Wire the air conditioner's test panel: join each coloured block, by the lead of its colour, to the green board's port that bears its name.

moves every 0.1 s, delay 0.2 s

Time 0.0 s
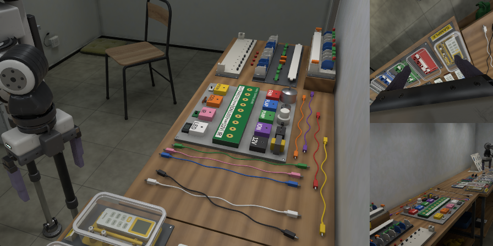C533 R436616372501600500563500578110e347572378

hold
R500497500
R500490500e500491500
R500482500e500482500
R500476500e500477500
R500475500e500477500
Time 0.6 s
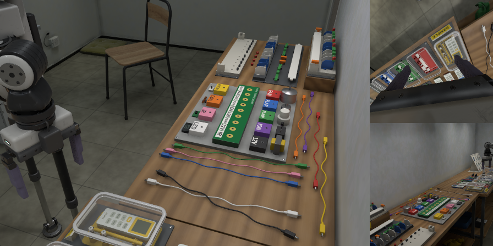C533 R436612372501600500563500578110e347571378

R500477500e500478500
R500483500e499480500
R500492500e499488500
hold
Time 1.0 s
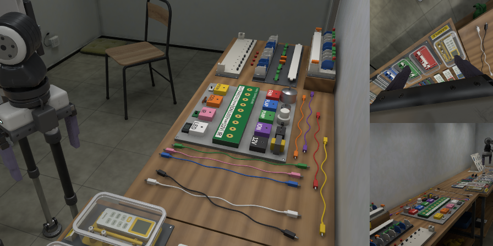C533 R436602372501600500563500578110e347561378

hold
hold
hold
B501501501
B503505506
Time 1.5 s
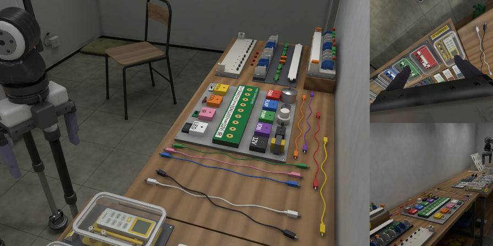C533 R436601372501600500563500578110e347558378

B506512513
B510519521
B514526529
B518532535
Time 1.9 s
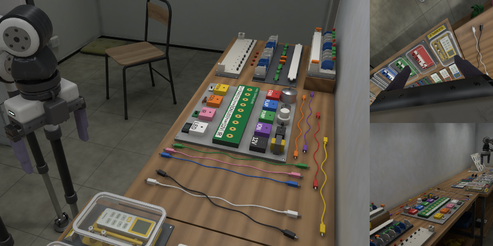C533 R440601375501600500562500579110e351558380

B520536539
B521539543
B521541545
B521541546
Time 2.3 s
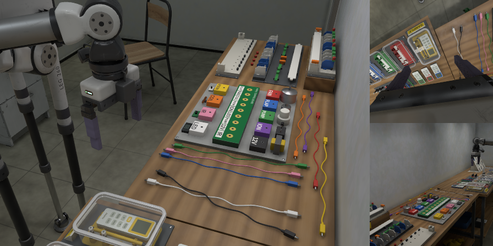C533 R469601396501600500552500585110e376558388

B521541545
B520539542
B519535538
B516530534
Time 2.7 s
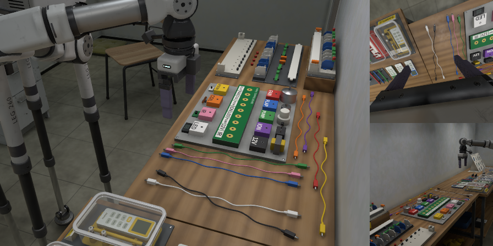C533 R500601425501600500540500592110e408558404

B513525528
B510518521
B507511513
hold
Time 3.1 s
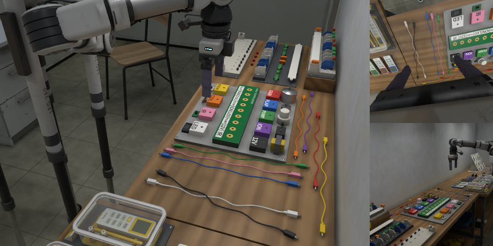C533 R517601445501600500532500595110e431558420

hold
hold
hold
hold
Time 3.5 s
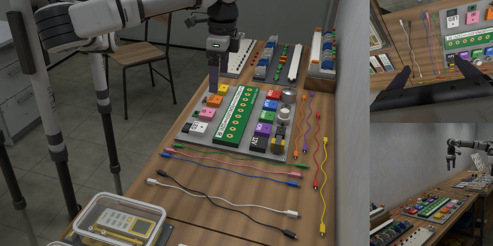C533 R521601450501600500530500595110e436558423

R504500502500507501460
R507500503501514503460
R511500505502521504460
R514500507502527504500
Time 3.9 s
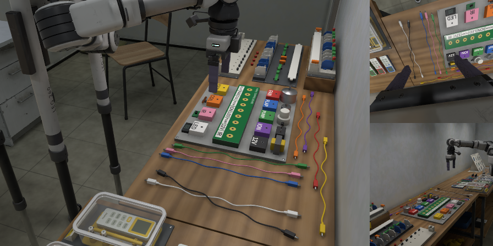C533 R522601451500600500536500593110e437557423

R515500508502529504500e521502502
R515500507503529504460e520506500
R515501507504529504460
R515500508504529503460
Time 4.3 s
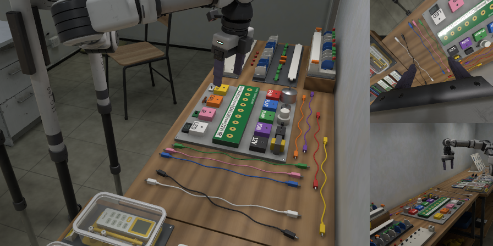C533 R528601454494600505569500572073e445555425

R515499508504529502460
R515500507505529502460e510509499
R515500508505529501460e508512497
R515501507505529501472
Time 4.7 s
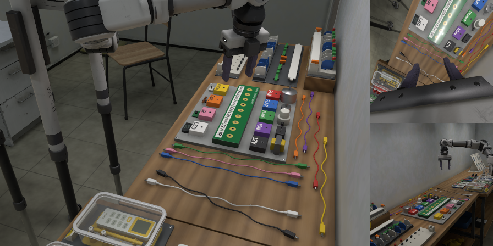C533 R534601457494599515593500536053e451554426

R515500508505529500500e503506498
R515500508505529500500e503512496
R516500507505529499500
R516500507505530498500
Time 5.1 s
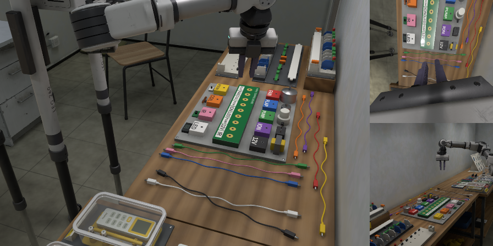C533 R541601460502597524600500494018e454558425

R515500507505530498500
R515500508505529497500e497507497
R515500507505529497500e497509496
R515500507504529497500e495497500
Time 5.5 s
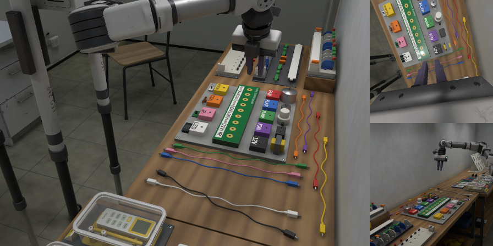C533 R548601463515595527587500451018e453559425

R515500507503529496500e496497500
R516500507503529495500e498501499
R516500507503530495500e499496501
R515500507502530495500e503496502
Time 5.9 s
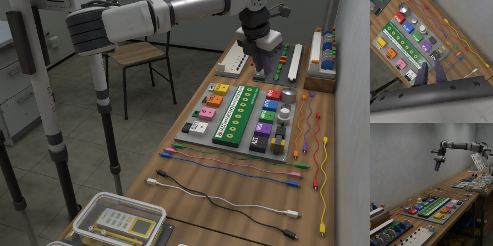C533 R554601466532592523559500419018e452560424

R515499507502529495500e508502501
R516500507502529494500e512504502
R516500506500529494500e517505503
R515500507499529495500e521498507
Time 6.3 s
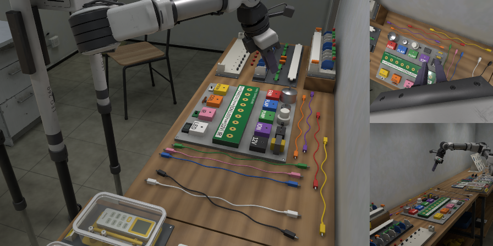C533 R560601469544589511525500403018e453560424

R515500507499530495500e526498509
R515500507499530494500e532503511
R515500506498530494500e535504514
R515500506498530495500e536497519
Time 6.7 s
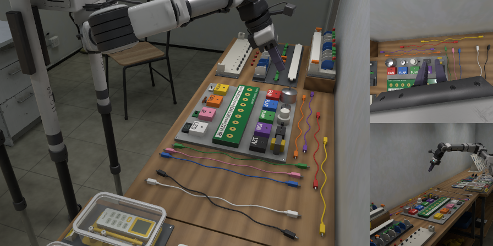C533 R568601472552584487476500403018e462560427

R515499507497529495500e540501522
R515499507496529495500e541501526
R515500506496529496500e541497532
R515499506495529496500
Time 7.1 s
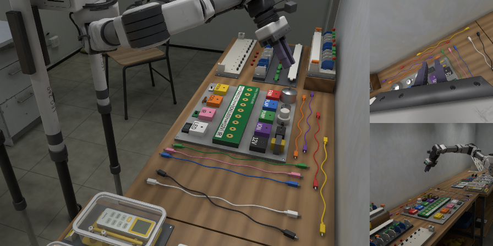C533 R573601474548580465441500419018e478561435

R514499507495529497500e537490541
R514500507495529497500e535493543
R514499506494529497500
R514501507494529498500
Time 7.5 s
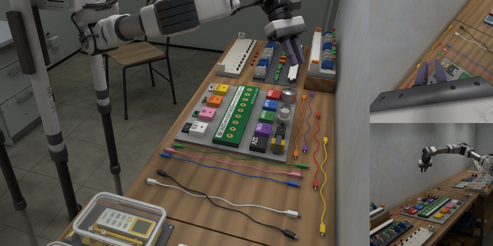C533 R581601477529575440410500456018e495559449

R514508507495529499500e532511549
R513518507495527500500e529513551
R511532505495523500500e525520545
R509546504496518500500e521526538
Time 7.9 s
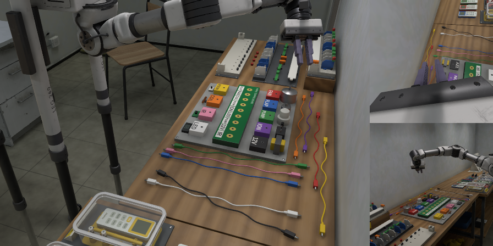C533 R587603480501569428400500498018e510561469

R507555503497514500500e516527533
R505557502498510499500e514530526
R504558502498506499500
R503559501499504500500
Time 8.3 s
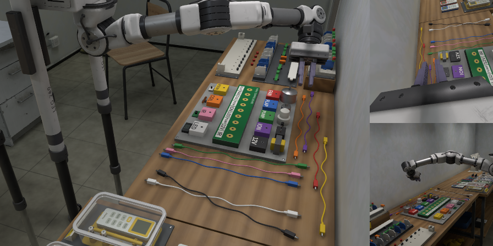C533 R590624482481565426403500524018e519571487

R501559501
R500557500
R500544500500500500500
R500529500
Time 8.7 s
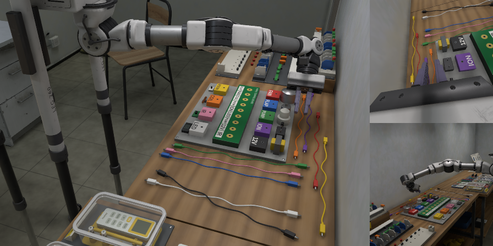C533 R591649483477564427405500530018e523587494

R500514501
hold
hold
hold
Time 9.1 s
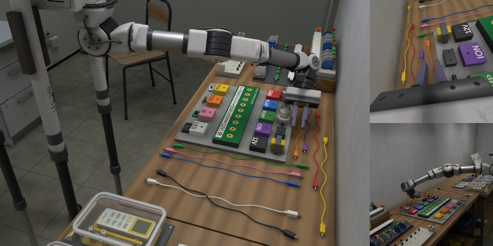C533 R591660482477564427405500530018e523596498

hold
R501499498500493500508
R501499495500486500500
R500499492500479500500
R499501491500473500500
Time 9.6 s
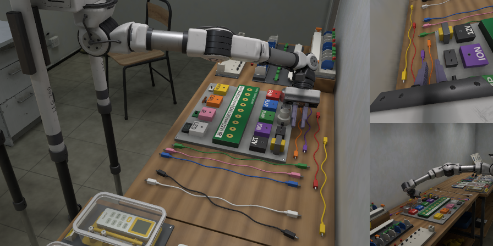C533 R591660482482564425403500523018e523594495

R499501490500470500500
R499501491500470501500
R500500491499471501500
R500501491499471500500
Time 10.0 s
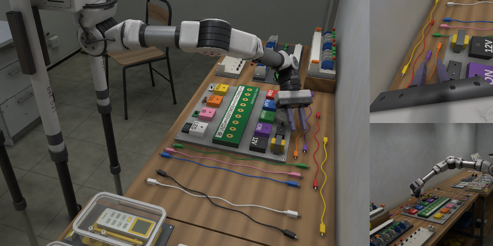C533 R591659478513563424401501484026e519583479

R500501491500471500500e478487461
R500501491500470500500e475490459
R500500491500470499500
R500500492500470500500e470491462
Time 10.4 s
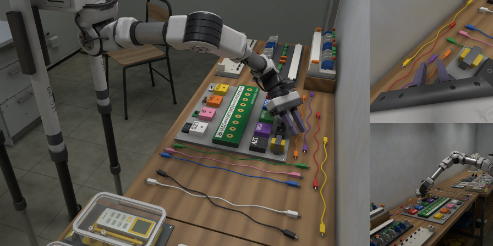C533 R591659475541562433415500448026e511574464

R500501492500471500500e467499460
R500501492501471499500e465501462
R499501492501470499500e461508461
R499501492500470499500e457518460
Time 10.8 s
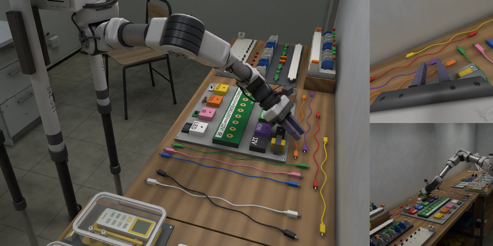C533 R592659471566561457445499416026e498571447

R500500492501470499500e456525463
R500500492501470499500e460520471
R501500491501470499500e471509482
R500501491501470499500e485494493
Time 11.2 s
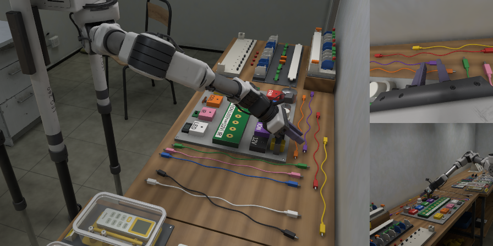C533 R591660468579561490487500401026e481577431

R500500490501470499500
R500499490501471499500
R500498491501471499500e526476521
R499498492501470499500
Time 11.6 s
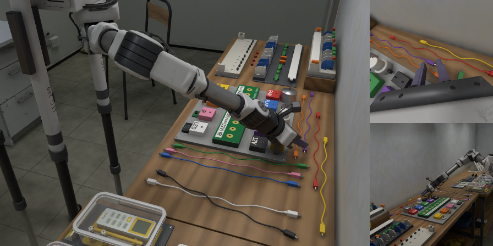C533 R591660463575559529536500407026e474575428

R499498492502470499500
R498500492502471500500
R498501494501477500500
R498500497500485500500
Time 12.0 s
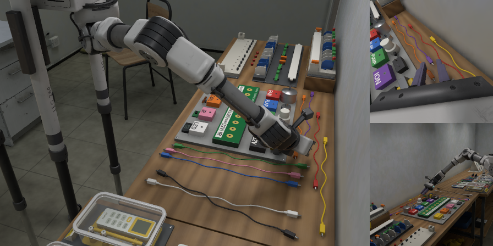C533 R591659459556558559572500431026e485570436

R499500499500493500500
hold
hold
R500500500500500500500
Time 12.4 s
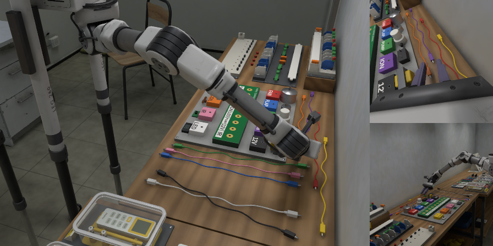C533 R590659458544558569584500446026e491577439

R500499500500501500496
R502497502500507500500
R503495503500514500500
R503494505500522500500
R503492505500528500500
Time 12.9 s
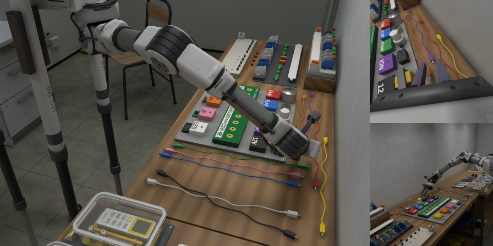C533 R590659458545558568583500445026e491575439

R503492506500530500500
R503494506499530500500
R504496507499530500500
R503495507499530501500e471544474
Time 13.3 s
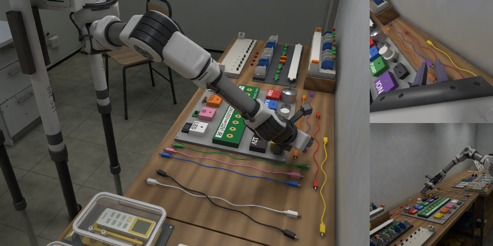C533 R592656460568557545555500416022e481566434

R503494505499530501500e482552482
R504493504499531500500e497547493
R504494504499531499500e512539503
R504496505499531499500
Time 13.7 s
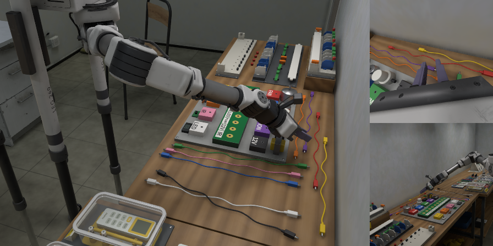C533 R593654463580559511514500401022e471581425

R504498505499531501500e534518519
R503498505500531502500e540508525
R503499505500531503500
R503500505501531504500
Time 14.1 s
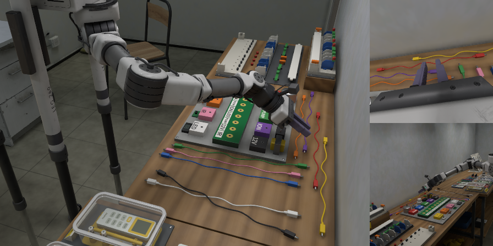C533 R594652465578558479474500403022e479594429

R503502506502530505500
R502502506503530505500
R502501506504530504500
R502502506505530503500e531503539
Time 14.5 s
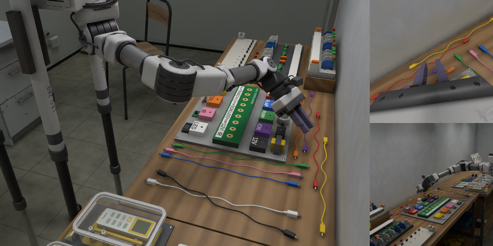C533 R596651468555564446430500428022e496597442

R502503506505530503500e530495541
R502503506505530502500e526497541
R503502506505530501500
R503504507504529501500
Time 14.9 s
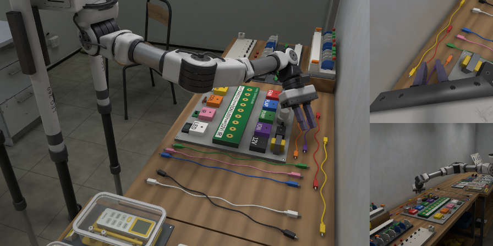C533 R596653470524571433406499466022e509599458

R503505507503529500500
R503505506502529499500
R502503504501523499500
R501502503501515499500
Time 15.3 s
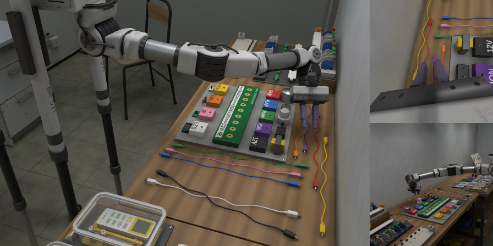C533 R597654474493576435400499510022e518601478

R500501500500507499500
hold
hold
R501499499500500500500
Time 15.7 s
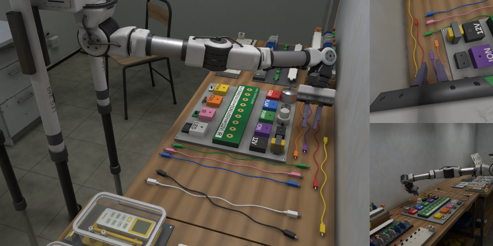C533 R598656475478577440406499534022e522601495

hold
hold
R498505496
R496509491
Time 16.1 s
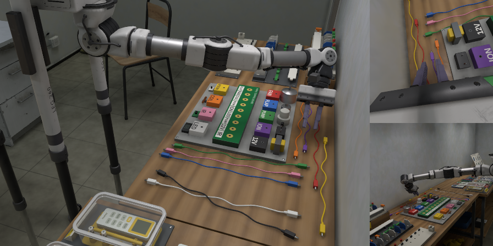C533 R598656475478577440406499534022e522601495

R494513484
R493516481
R494521485501500499500
R497523492
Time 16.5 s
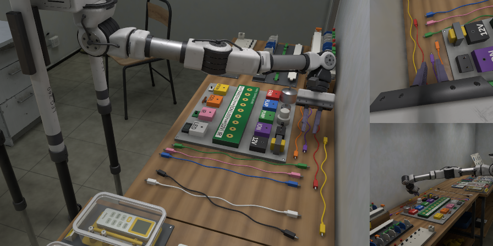C533 R596659471478577440406499534022e521603490

R499519497
R500514499
hold
R500502500
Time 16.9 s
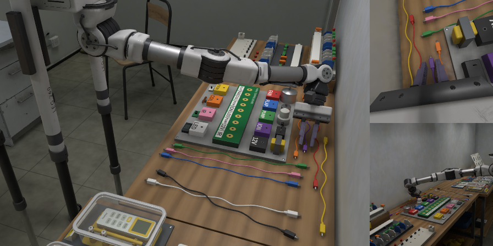C533 R595668467478577440406500534022e520607486

hold
hold
R500501500500500500478
hold
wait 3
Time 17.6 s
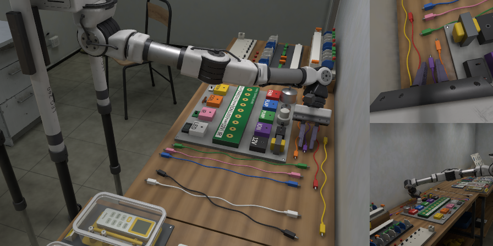C533 R595669467479577440406500534022e520608487

hold
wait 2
R500488500
R500474500
R499459496502499499500
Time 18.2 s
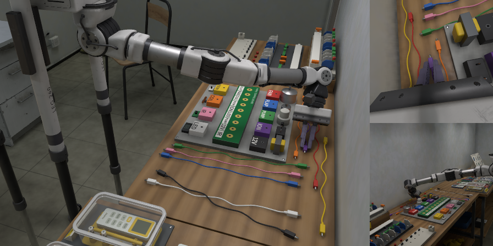C533 R595669467479577440406500534011e520608487

R498454491505497499500
R497463481512493497500
R496478474518490496500
R494490469522488496500
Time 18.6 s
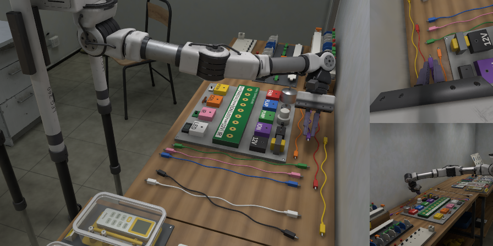C533 R594654465481579442405500532011e518600477

R494497472524486497500
R493501486525486497500
R492501503525486498500
R493501521525486500500
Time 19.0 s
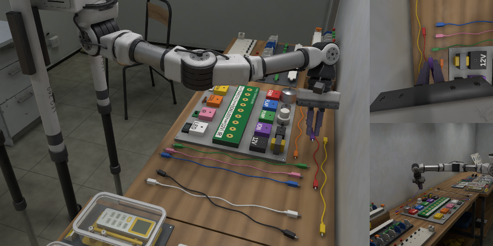C533 R592648454495594467401499514011e507598455

R495500532525486502500
R494500538525486503500
R492500538525485504500
R487500536524485506500
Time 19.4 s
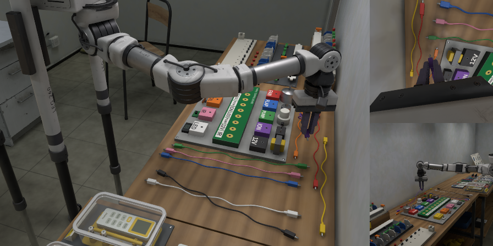C533 R589648460499600503400499493011e501602448

R483500533524486507500
R477500529524486508500e500506502
R472500524523486510500e499499499
R468499518522486511500e499496497
